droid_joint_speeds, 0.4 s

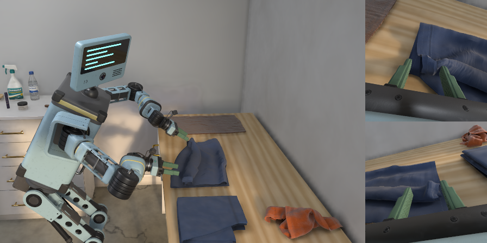R joints 100 50 -104 135 -16 -88 100, 521 -191 899, 97 -2 -24, -1 -100 1, 56. L joints 114 47 -102 117 -158 68 -90, 611 200 890, 82 0 -57, 0 -100 1, 56. Torso joints 374. Base. Camera 384 -1689 1772, 10 92 -38, 99 -10 1

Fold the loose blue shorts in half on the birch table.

[0.23, 0.09, 0.29, 0.32, 0.81, -0.13, -0.23, 0.49, 0.27, 0.11, 0.06, 0.32, 0.44, 0.23, -0.10, 0.49, -0.002, 0.000, 0.000, 0.000]
